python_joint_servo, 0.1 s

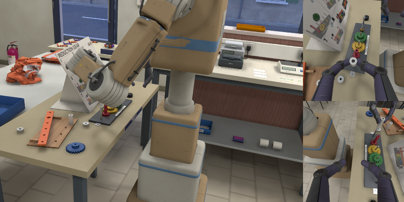R joints 35 56 -68 123 -51 -11 131, 224 -141 131, -4 64 -77, 100 6 -1, 38, tips 0 -27 146, 0 27 146. L joints 23 27 -43 105 -63 -31 134, 327 57 115, 16 -62 -77, -97 -25 0, 10, tips 0 13 145, 0 -13 146. Torso joints 614. Base. Camera -158 1090 594, 23 -89 -39, -96 -28 7
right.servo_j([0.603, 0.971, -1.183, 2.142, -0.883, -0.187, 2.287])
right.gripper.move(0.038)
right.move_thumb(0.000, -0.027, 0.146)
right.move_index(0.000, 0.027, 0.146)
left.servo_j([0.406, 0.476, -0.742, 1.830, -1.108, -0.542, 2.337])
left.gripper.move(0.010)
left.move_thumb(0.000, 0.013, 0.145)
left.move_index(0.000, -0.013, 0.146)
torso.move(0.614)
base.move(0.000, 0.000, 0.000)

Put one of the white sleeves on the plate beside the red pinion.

right.move_thumb(0.000, -0.027, 0.147)
left.servo_j([0.389, 0.477, -0.746, 1.819, -1.078, -0.546, 2.298])
left.gripper.move(0.000)
left.move_thumb(0.000, -0.007, 0.135)
left.move_index(0.000, 0.017, 0.130)
